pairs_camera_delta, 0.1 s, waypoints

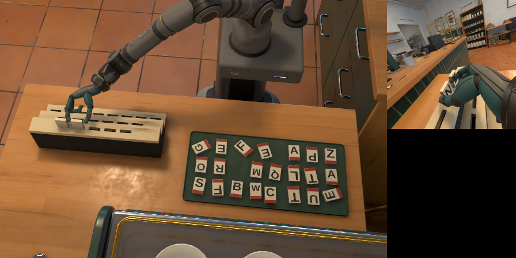R -348 -30 1401, -10 99 -8, -99 -10 4, 24, tips 13 14 105, 13 64 105, 5 36 60. Base. Camera 1334, -1 -51 -86

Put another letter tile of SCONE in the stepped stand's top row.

position x=+13 y=-26 z=-6 rotation rx=+3.6 ry=+3.1 rz=+3.1 grip=+1 thumb thumb_x=-1 thumb_y=+0 thumb_z=+0 index index_x=+0 index_y=+0 index_z=+0 middle middle_x=+0 middle_y=+0 middle_z=+0 | base forward=+1 left=+0 turn_left=+0.0
